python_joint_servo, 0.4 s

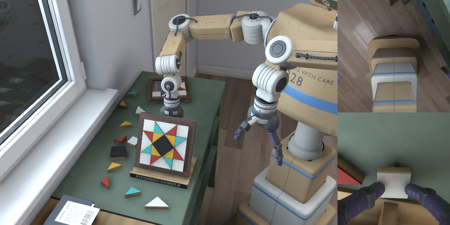R joints 68 71 -88 107 -61 -11 -10, 344 -398 863, 15 14 -98, -67 74 0, 23, tips 0 -19 146, 0 21 147. L joints 122 -13 -106 82 -71 33 -84, 347 -11 1073, 0 0 -100, 0 -100 0, 126, tips 0 75 146, 0 -74 147. Torso joints 558. Base. Camera 985 342 1730, -52 -61 -60, -75 66 -3
right.servo_j([1.186, 1.234, -1.540, 1.876, -1.064, -0.196, -0.176])
right.gripper.move(0.023)
right.move_thumb(0.000, -0.019, 0.146)
right.move_index(0.000, 0.021, 0.147)
left.servo_j([2.122, -0.227, -1.857, 1.423, -1.233, 0.579, -1.468])
left.gripper.move(0.126)
left.move_thumb(0.000, 0.075, 0.146)
left.move_index(0.000, -0.074, 0.147)
torso.move(0.558)
base.move(0.000, 0.000, 0.000)

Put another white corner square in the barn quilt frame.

right.servo_j([1.201, 1.530, -1.489, 2.107, -1.106, -0.183, 0.062])
right.gripper.move(0.009)
right.move_thumb(0.000, -0.010, 0.143)
right.move_index(0.000, 0.007, 0.142)
